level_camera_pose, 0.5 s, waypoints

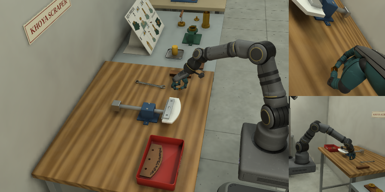R 118 1001 1255, 0 100 0, -100 0 -7, 3, tips 15 27 90, 16 49 91, 5 38 54. Base. Camera 1023, -4 63 77, 100 6 0
R530750564500600500400500493003t500500500i500500500m500500500 B500500500

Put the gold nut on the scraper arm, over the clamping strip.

R527731556500600500412500453000t500503499i501496498
